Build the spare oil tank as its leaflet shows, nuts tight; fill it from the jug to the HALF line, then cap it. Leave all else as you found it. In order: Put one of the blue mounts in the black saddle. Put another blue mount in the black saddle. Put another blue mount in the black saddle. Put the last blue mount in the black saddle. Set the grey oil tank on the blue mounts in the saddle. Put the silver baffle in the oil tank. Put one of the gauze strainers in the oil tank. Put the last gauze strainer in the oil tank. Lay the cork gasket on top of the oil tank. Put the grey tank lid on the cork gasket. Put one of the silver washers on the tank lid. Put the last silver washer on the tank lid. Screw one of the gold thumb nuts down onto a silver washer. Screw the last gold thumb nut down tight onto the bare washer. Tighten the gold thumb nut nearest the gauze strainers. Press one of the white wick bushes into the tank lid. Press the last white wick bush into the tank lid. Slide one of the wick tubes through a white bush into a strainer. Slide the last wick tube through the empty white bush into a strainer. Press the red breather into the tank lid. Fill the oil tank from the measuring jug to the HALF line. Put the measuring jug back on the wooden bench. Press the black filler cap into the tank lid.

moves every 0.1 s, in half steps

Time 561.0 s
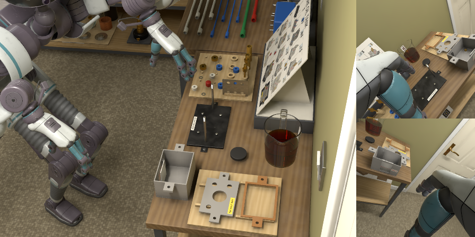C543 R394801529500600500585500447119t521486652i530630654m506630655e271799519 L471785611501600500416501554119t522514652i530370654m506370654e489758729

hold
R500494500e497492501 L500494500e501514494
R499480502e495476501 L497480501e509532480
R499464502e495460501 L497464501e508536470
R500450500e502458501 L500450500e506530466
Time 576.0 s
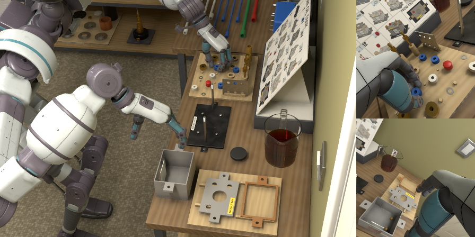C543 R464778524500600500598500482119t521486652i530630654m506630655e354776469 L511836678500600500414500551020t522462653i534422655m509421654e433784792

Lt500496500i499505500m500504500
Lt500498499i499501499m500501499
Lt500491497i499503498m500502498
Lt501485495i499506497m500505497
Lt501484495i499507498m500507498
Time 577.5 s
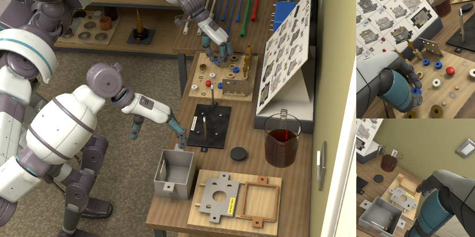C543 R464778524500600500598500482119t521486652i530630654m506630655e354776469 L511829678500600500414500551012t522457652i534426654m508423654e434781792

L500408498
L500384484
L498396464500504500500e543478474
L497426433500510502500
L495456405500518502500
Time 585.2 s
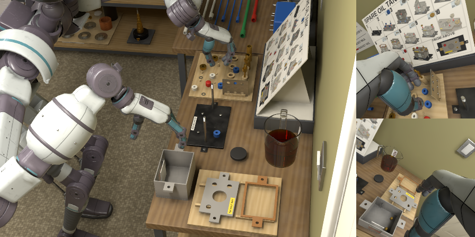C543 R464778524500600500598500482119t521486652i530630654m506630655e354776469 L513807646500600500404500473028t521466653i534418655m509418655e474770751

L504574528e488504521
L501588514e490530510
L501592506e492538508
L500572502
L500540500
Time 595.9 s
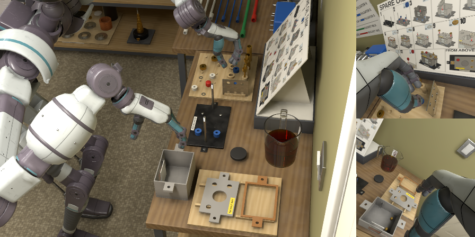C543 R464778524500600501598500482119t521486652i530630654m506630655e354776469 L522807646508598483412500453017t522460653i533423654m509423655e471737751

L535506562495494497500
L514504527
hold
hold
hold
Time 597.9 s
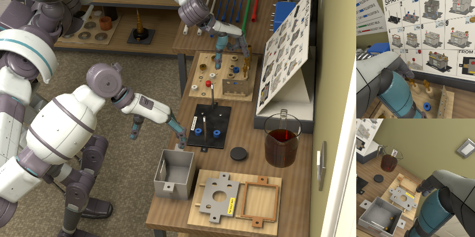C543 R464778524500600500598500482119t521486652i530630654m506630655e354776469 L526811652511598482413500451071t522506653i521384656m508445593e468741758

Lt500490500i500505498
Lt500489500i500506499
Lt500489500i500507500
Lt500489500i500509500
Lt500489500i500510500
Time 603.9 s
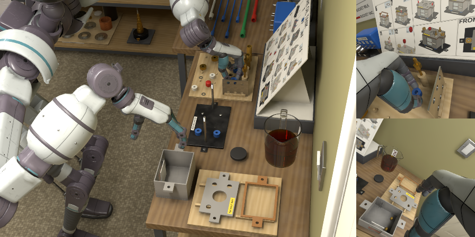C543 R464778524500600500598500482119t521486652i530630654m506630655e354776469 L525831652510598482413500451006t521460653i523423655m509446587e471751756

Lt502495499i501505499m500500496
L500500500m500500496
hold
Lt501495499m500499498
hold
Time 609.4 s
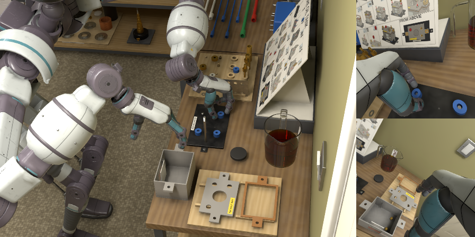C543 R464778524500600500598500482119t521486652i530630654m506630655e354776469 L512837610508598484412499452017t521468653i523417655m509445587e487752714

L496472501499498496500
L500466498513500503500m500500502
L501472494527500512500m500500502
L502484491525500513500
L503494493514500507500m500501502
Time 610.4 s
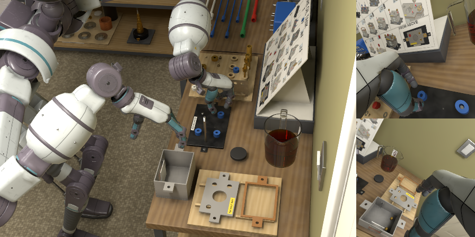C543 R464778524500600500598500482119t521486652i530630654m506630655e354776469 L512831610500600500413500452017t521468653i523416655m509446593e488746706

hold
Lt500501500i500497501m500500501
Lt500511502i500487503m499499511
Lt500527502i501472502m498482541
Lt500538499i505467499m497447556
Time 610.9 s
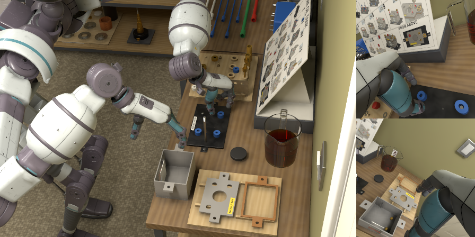C543 R464778524500600500598500482119t521486652i530630654m506630655e354776469 L512831610500600500413500452037t521480655i523401658m508444611e488746706

Lt501532497i509470496m499431544
Lt500521496i508482496m502451517
Lt500509498i506491498m503473502
Lm502489500
hold
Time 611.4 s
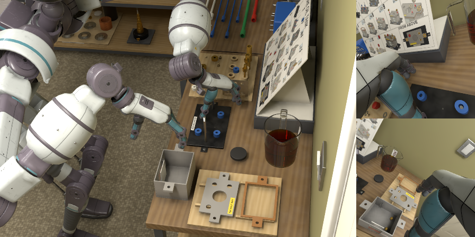C543 R464778524500600500598500482119t521486652i530630654m506630655e354776469 L512831610500600500413500452119t521514652i534370653m508372655e488746706

hold
L500456500e495472503
L500410500e490446509
L500382502e485432516
L499392506t500499500i500505501m500501499e486444518
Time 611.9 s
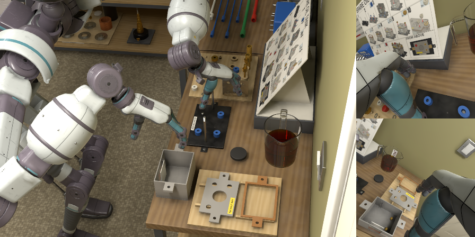C543 R464778524500600500598500482119t521486652i530630654m506630655e354776469 L512817610501600499413500452119t521514652i534370654m509370655e486737708

L506410517500512500500t500495501i500508501m500505499e484456537
L511440530500524502500t500492502i500510501m500508500e482470555
L510470537500538502500t500490501i500510500m500510500e480484574
L512484534500548500500t500489501i500510500m500510501e478496585
L510496535500552500500t500490500i500510500m500511500e477506587
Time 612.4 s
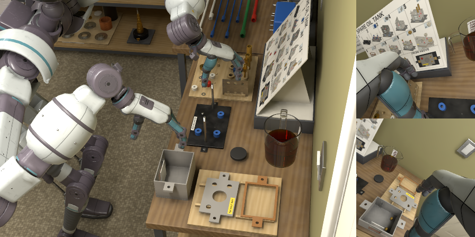C543 R464778524500600500598500482119t521486652i530630654m506630655e354776469 L514802616500600500405500470101t522503654i534384655m509380654e481730723

L510504537500554500500t500490500i500510500m500511500e474518594
L513506540498554500500t500491500i500510500m500511500e470524595
L514510544498554500500t500491500i500511500m500510500e466528596
L512510544498552500500t500491500i500511500m500510500e464528592
L512512544498552500500t500492500i500511500m500511500e461528589
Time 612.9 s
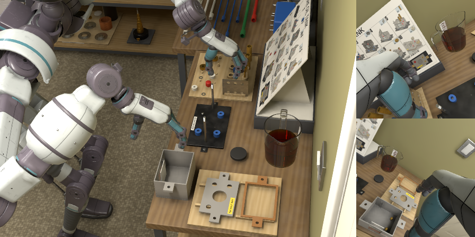C543 R464778524500600500598500482119t521486652i530630654m506630655e354776469 L517803627501600501402500522066t521487654i534403655m509399655e474735746

L514510542498552500500t500492500i500510500m500511500e461528581
L514510544498554502500t500491500i500511500m500511500e460530577
L514510544497554503500t500490500i500506500m500511500e460526569
L514512544497554503500t500490500i500506500m500505500
L514510542498552500500t500489500m500505500
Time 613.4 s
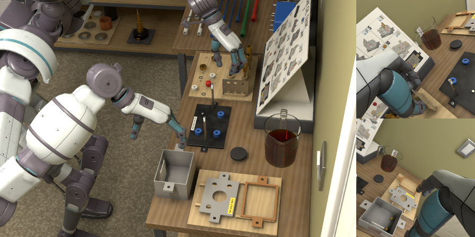C543 R464778524500600500598500482119t521486652i530630654m506630655e354776469 L520806638500600500423500564037t522473654i534416655m509415655e464741763

L514512542498552500500t500498499m500502499
L514512542498554500500t500495498i500504499m500506499
L514512544498554502500t500497500i500501500m501502500e483524524
L512512544498554502500t500497500i500501500m501500500
L514510542498552502500t500494499i499502499m500501499
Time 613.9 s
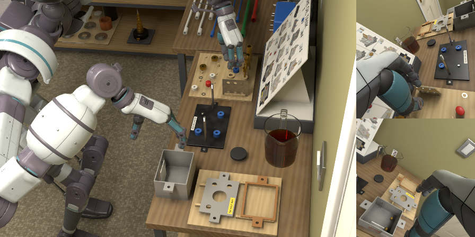C543 R464778524500600500598500482119t521486652i530630654m506630655e354777469 L523809649501600500461500592026t522466653i534420655m509419654e459748771

L514510542500552502500t500499500i500499500m500500501
L514512542500554502500m500500501e509528494
L512512542500554502500e512524489
L512512542501554504500e515518484
L513512540501552504500
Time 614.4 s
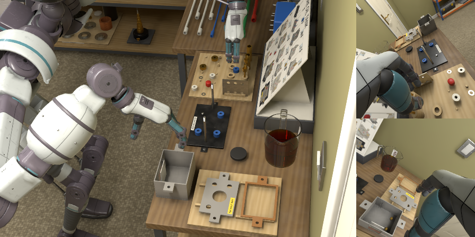C543 R464778524500600500598500482119t521486652i530630654m506630655e354776469 L526811659501600499503501600025t522465653i534419655m509419655e460755771

L513514538500552502500
L510518535502554502500
L510520533502554502500e529512465
L509528529502550502500e525510468
L509538529502542502500e520514473
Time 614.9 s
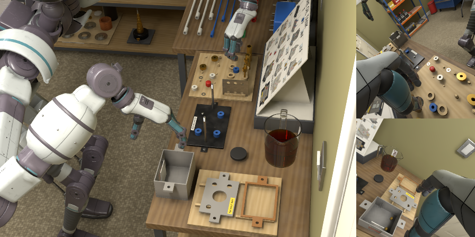C543 R464778524500600500598500482119t521486652i530630654m506630655e354776469 L529815669501600499551501586025t522465653i534419655m509419655e466759764

L507558523502526502500e512522483
L506572519e505526493
L503562512
L501532504
L498512500
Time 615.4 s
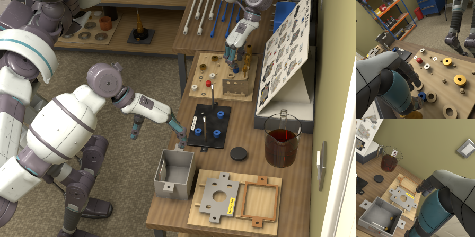C543 R464778524500600500598500482119t521486652i530630654m506630655e354776469 L530829673500600499561500580025t522465653i534419655m509419655e467765762

hold
L500502500
hold
hold
hold
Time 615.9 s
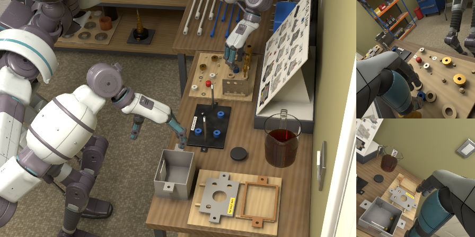C543 R464778524500600500598500482119t521486652i530630654m506630655e354776469 L530829673500600500560500580025t522465653i534419655m509419655e467765762

L500512498
L502526498
L502532500
L502526500
L500516498
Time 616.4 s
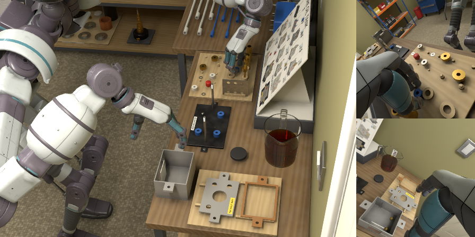C543 R464778524500600500598500482119t521486652i530630654m506630655e354776469 L530835673500600500560500580025t522465653i534419655m509419655e468767762

L500510498t500499500i500502500m500502500
L500508500t500497499m500502499
L500508500t500492498i499504499m500504498
L500506500t499500500i500501500m500501500
Lt500497500i500502500m500502500
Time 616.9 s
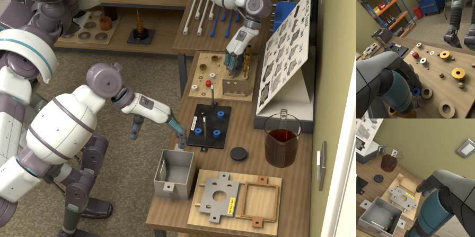C543 R464778524500600500598500482119t521486652i530630654m506630655e354776469 L530837673500600500561500580019t521461652i533422654m509422654e468769761

L500502500t501493498i500504499m499504499
Lt501488497i499506498m499506498
L500496500t501493498i499504499m500503499
L500474500t501492498i499505499m500504499e502482500
L500454500e500474502
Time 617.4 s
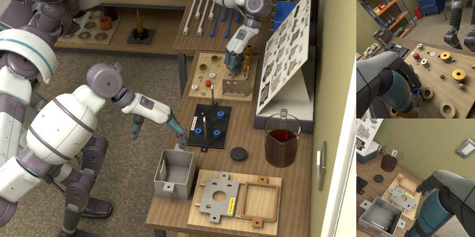C543 R464778524500600500598500482119t521486652i530630654m506630655e354776469 L531834673500600500561500580016t522460652i533424654m509424654e468768762

L500458500t500491498
L500480500t500492498
L500494502500498502500t500491498m500504499
hold
L500500500
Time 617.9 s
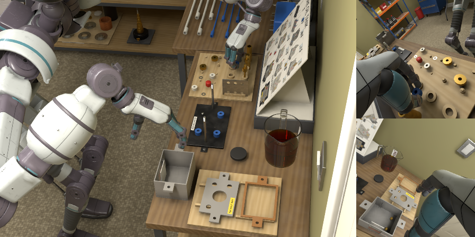C543 R464778524500600500598500482119t521486652i530630654m506630655e354776469 L530829673500600500560500580015t521460652i533424654m509424654e467765762

hold
hold
hold
L500456500
L497414495e498466502
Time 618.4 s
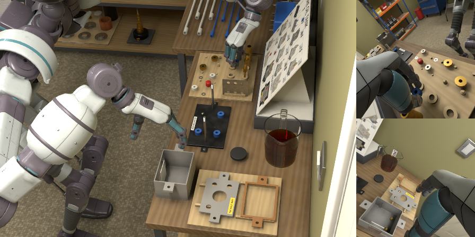C543 R464778524500600500598500482119t521486652i530630654m506630655e354776469 L530827673499600500560500580015t521459652i533424654m509424654e467764762

L486394474500498498500t501490498i499506499m500506498e500456500
L470412451500492500500e503464495
L457440428500488500500t501491497m500505498e501472496
L449468413500484500500t501490497e508480488
L444486406500484500500t501488497i499506498m499505498e509484486
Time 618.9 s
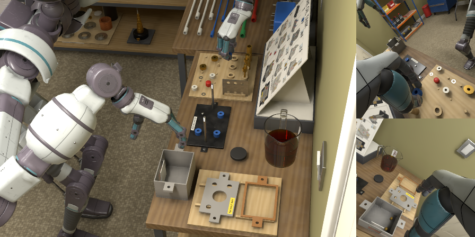C543 R464778524500600500598500482119t521486652i530630654m506630655e354775469 L521807657500600501552499585015t521460653i533424655m509425654e468755761

L443490404500482502500t501486496i499507497m499506497
L443486404498482500500
L443488404498482500500t501484495i499508497m500508497e515488476
Re500502500 L441488405498484498500i499508498m500507498e516480472
L443490404498484498500e519478465
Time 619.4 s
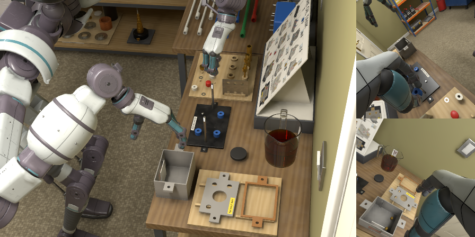C543 R464778524500600500598500482119t521486652i530630654m506630655e355777469 L506804632500600501539499592014t521459653i534425654m509425654e472752755

L443494402498482500500e521478458
L444512408498482500500e521484458
L457538428498486498500
L473566453498492498500
L489586478e511536485
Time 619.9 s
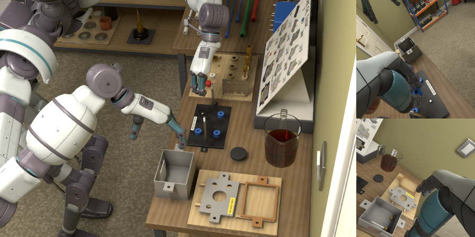C543 R464778524500600500598500482119t521486652i530630654m506630655e354776469 L496812614501600501528499596014t521459653i534425655m509425654e477749745

L497592495e505538497
L500594502498500500500e504546499
L500586502e502544502
L500562500t500487497i499507498e503530495
L500530500t500489497i499506498m500506498
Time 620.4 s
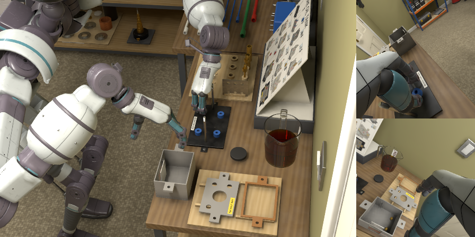C543 R464778524500600500598500482119t521486652i530630654m506630655e354776469 L496832614500600501528500596015t521460653i534425655m509425654e478759744

L500512500t500487496i499507498
Lt500489497i499506498m500505498
hold
hold
L503502497t501489497
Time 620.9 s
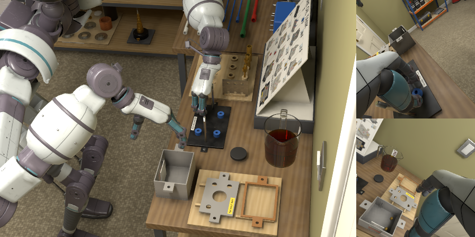C543 R464778524500600500598500482119t521486652i530630654m506630655e354776469 L496833614500600500528500596015t521460653i534425654m509425655e478760744

L505502497
L503506497
L502508498498498500500
L500512500
L500514500500500500500
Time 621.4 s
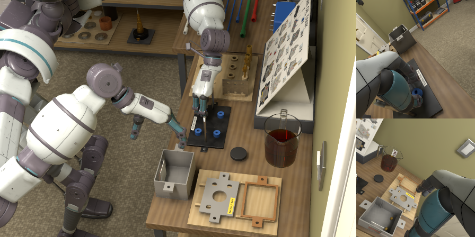C543 R464778524500600500598500482119t521486652i530630654m506630655e354776469 L497835613500600500527500596015t521460653i534425654m509425654e478761743

L500514500
L500514500t501487496m499506497
Lt502485495m499507497
Lt502484495i499507498m499508497
hold
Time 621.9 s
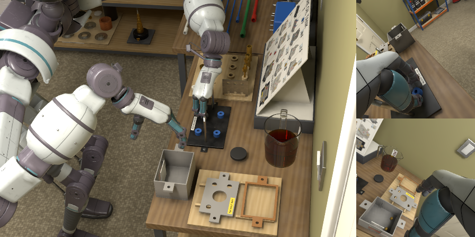C543 R464778524500600500598500482119t521486652i530630654m506630655e354776469 L496837613500600500527500596014t522459653i534424655m509425654e479762743

Lt500485496i498509498
R503504503t500501501i500499501m500498500 Lt500489497i498507498m500505498
R513528522t500503501i500498501m500499500 Lt499497499i499502499m500501499
R524552542t500513503i500492502m500495500 Lt500501500i500499500m500499500
R530570551500502500500t500503501i500499500m500499500 L502502500t500501500m500499500
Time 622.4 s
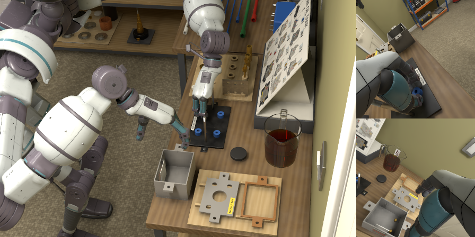C543 R466783528500600500598500482115t521491653i530626655m506628654e358780470 L496836613500600500527500596015t523459653i534424655m508425654e479762743

R527574547t500497499m500499500 Lt500501500i500499500m500498500
R519576539 Lt500501500i500499500
R514574526t500497499i500501500 L498492500t500504500i500497499m500496500
R507574515 L498458500t499506500i500494499m500494500e498476502
R504570507 L500420500i500495500e497460505
